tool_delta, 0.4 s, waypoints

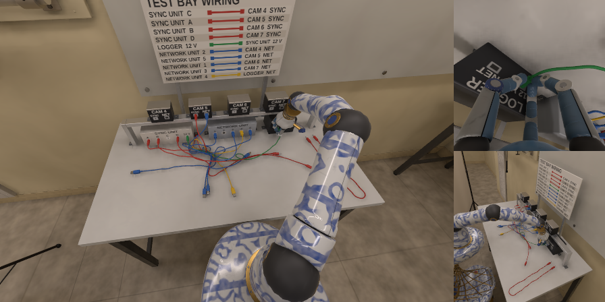R 271 671 707, -4 94 33, -95 7 -30, 7, tips 0 -13 147, 8 9 144, -5 9 145. Base. Head -8 50. Camera 1524, 0 77 64, 100 0 0

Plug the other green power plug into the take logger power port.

R507500492501500500520t500491500i511502503m486503502 B500500500
